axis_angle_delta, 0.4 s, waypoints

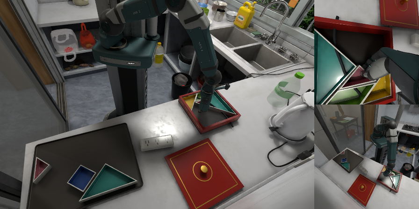R 169 522 799, -59 11 -80, 78 -15 -60, 5, tips 15 37 124, 21 57 125, 4 57 125. Base. Camera 809 308 1494, -65 -6 -76, -15 99 5

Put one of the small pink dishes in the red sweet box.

position: -0.5 0.2 -0.2; gripper: 0.2; thumb: 0.0 0.1 0.0; index: 0.0 -0.1 0.0; middle: 0.0 0.0 -0.1
base: 0.0 0.0 0.0
